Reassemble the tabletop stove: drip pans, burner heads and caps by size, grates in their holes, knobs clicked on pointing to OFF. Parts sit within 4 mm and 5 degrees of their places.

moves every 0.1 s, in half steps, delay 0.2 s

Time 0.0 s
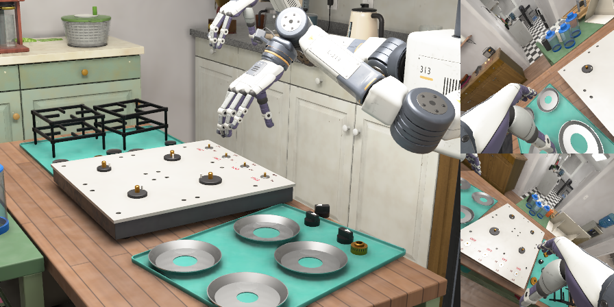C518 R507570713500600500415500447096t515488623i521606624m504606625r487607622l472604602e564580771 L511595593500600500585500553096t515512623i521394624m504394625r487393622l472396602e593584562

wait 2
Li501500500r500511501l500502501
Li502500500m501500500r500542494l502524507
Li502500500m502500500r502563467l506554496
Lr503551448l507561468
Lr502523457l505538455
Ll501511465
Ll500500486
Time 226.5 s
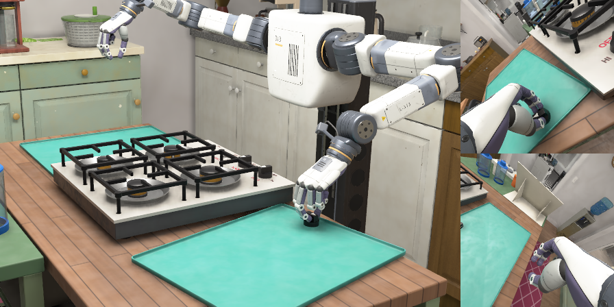C518 R410594803500600500415500448021t515528624i524565625m506565625r490541565l479539560e469571885 L550652614500600500585500552013t515467625i524437625m507440625r490460566l479461559e640575662

Lt500500499i500505500
Lt500493498i500501499m499504498
Lt502484496i499502498m499507497r500500497l500499498
Lt503479493i499505497m499509496l501500497
Li498508497r500500497l501499497
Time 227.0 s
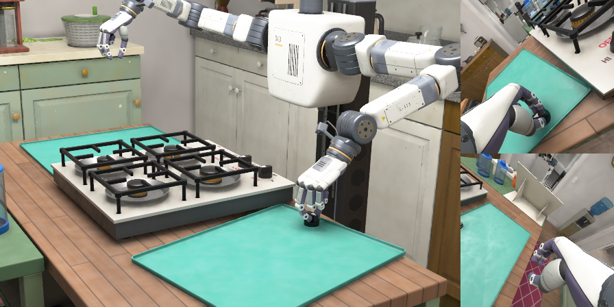C518 R410594803500600500415500448021t515528624i524565625m506565625r490541565l479539560e469571885 L550652614500600500585500552011t515467625i524442626m506441625r490460566l479461559e640576662

Lt501482494m500510496r500500497l501499498
Lt501483494r500500497l500500498
L500498500r500500497l500500498
L500492500
L500480500r500499497l500499498
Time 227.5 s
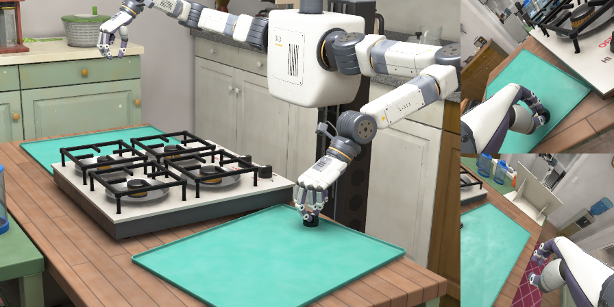C518 R410594803500600500415500448021t515528624i524565625m506565625r490541565l479539560e469571885 L550652614500600500585500552008t515464624i523440625m507441625r490460561l479460556e640576662

L498460504
L495444509498504499500
L488434519500510500500r499499498l500499498
L479430532500518500500
L471434548500526500500
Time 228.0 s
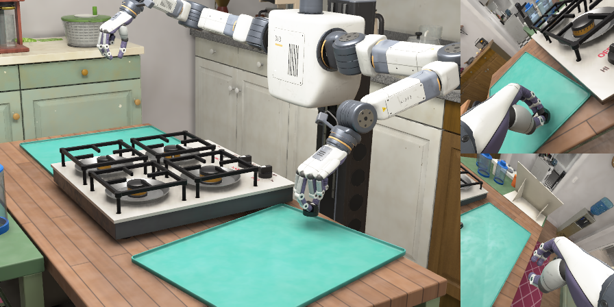C518 R410594803500600500415500448021t515528624i524565625m506565625r490541565l479539560e469571885 L550645615500600500586500551008t515464624i523440625m507441625r490459558l479459553e642575663

L462444562501534498500t500483494r500498499
L454454573501540498500
L450464580502544501500
L448472586502548501500
L447478587502550501500
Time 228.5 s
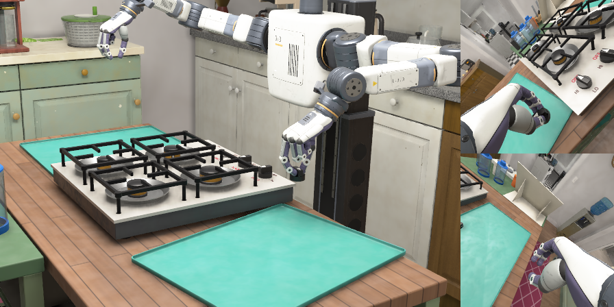C518 R410594803500600500415500448021t515528624i524565625m506565625r490541565l479539560e469571885 L541629629501600499596500527008t515464624i523440625m507441625r490457556l478458551e641575663

L446484589502550501500
L446490589500548500500
L445494591500550500500
L443496590502550501500
Re502500501 L445498591503550499500e421512465
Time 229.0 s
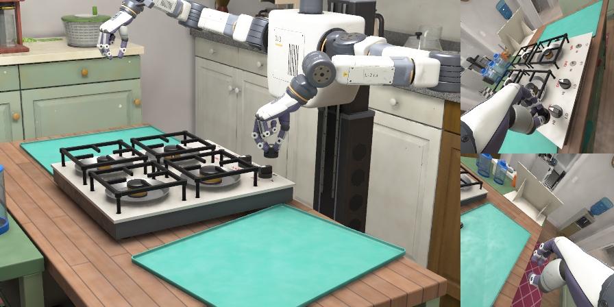C518 R410594803500600500415500448021t515528624i524565625m506565625r490541565l479539560e469571885 L527623653500600499598500482008t515464624i523440625m507441625r490457556l478458551e631578656

L446500589501548498500
L445502591500550500500
L445508591502550501500
L448516586502546501500
L451526578500542500500e402518491
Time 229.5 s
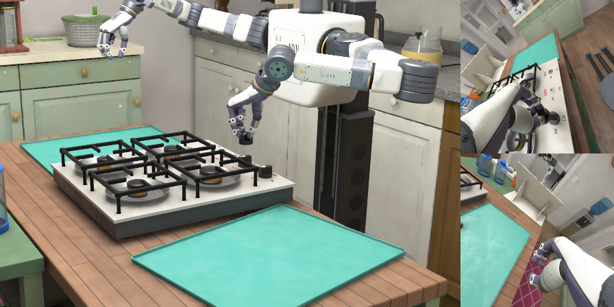C518 R410594803500600500415500448021t515528624i524565625m506565625r490541565l479539560e469571885 L512623678501600500579499439008t515464624i523440625m507441625r490457556l478458551e609582647

L463536560500532500500e426514496
L476540539502522501500
L489536521502512501500
L498526508
L500514500
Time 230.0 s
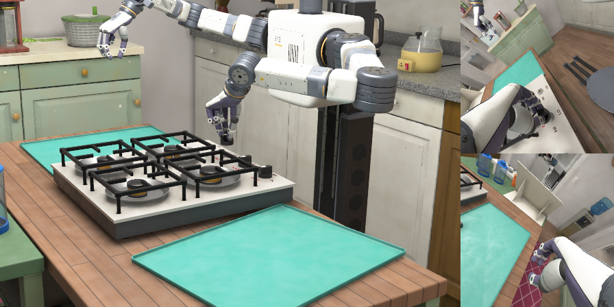C518 R409594803500600500415500448021t515528624i524565625m506565625r490541565l479539560e469571885 L501630696501600500553500416008t515464624i523440625m507441625r490457556l478458551e587587645

hold
hold
hold
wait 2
L500498500t500483494i499508498m499511495
hold
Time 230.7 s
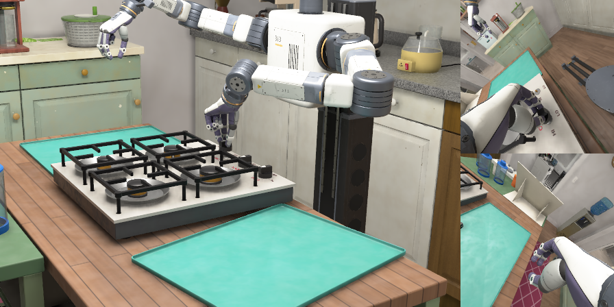C518 R410594803500600500415500448021t515528624i524565625m506565625r490541565l479539560e469571885 L501634697500600500552500415008t515464624i523440625m507441625r490457556l478458551e586589645

hold
hold
L501500498500502500500
L504502496502506501500
L504506496502506501500
